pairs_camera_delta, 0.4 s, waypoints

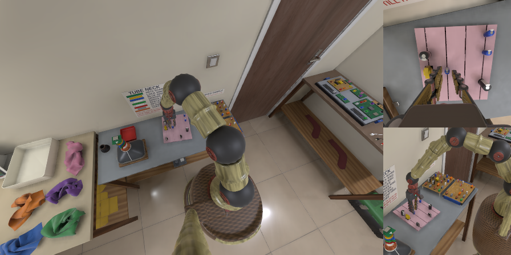R -165 -22 1079, 0 48 88, 98 -15 9, 27. Camera 1001, 0 -48 -88

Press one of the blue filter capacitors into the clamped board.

position x=+0 y=+13 z=+24 rotation rx=-0.2 ry=+0.1 rz=-0.1 grip=-27
